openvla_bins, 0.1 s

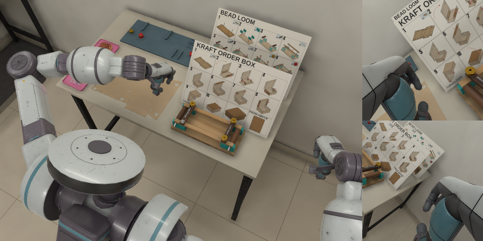R 449 140 1098, 4 53 85, 14 -84 52, 17, tips 24 30 134, 26 80 134, 8 54 92. L -73 -145 1438, 5 53 85, -59 70 -40, 17, tips 25 -32 133, 25 -85 135, 8 -54 93. Base. Camera 2068, -5 -53 -85

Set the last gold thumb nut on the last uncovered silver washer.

128 128 128 128 128 128 35 128 129 127 128 128 128 128 127 128 117 112 139 127 121 117 38 128 128 128 128 128 128 128 128 128 128 128 128
